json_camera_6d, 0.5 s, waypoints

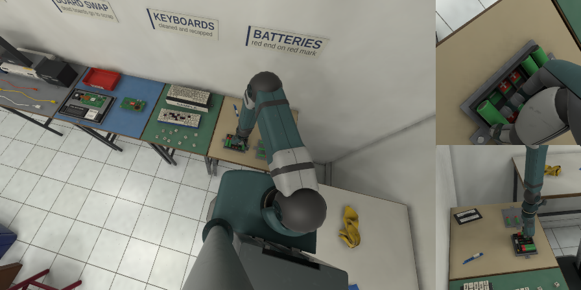R 158 -3 1084, 58 28 77, -80 2 59, 4, tips 15 32 124, 16 58 125, 6 45 63. Camera 1040, 0 -37 -93
{"arm": {"position": [0.158, -0.003, 1.084], "rotation": [-0.151, 0.959, -0.239, -0.804, 0.022, 0.595], "gripper": 0.004, "thumb": [0.015, 0.032, 0.124], "index": [0.016, 0.058, 0.125], "middle": [0.006, 0.045, 0.063]}}

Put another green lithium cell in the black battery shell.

{"arm": {"position": [0.158, 0.001, 1.087], "rotation": [-0.150, 0.957, -0.249, -0.804, 0.028, 0.594], "gripper": 0.000, "thumb": [0.016, 0.046, 0.120], "index": [0.018, 0.047, 0.121], "middle": [0.006, 0.045, 0.063]}}
